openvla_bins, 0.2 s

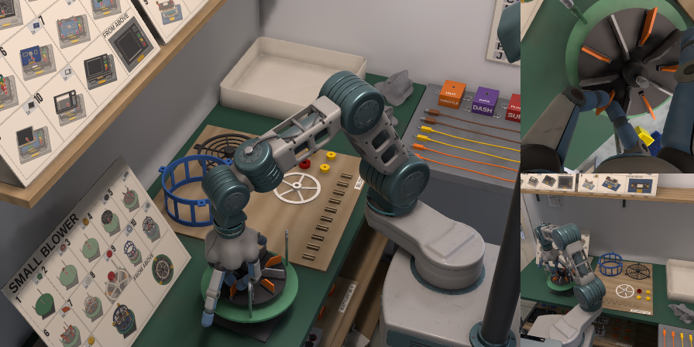R -50 218 1657, 5 72 69, 88 29 -37, 0, tips 0 -9 157, 114 0 146, 0 10 157, -114 0 146. Base. Camera 2218, -2 -77 -64

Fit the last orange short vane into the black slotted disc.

128 131 130 128 128 128 0 128 128 128 128 128 128 128 129 128 128 128 128 128 128 128
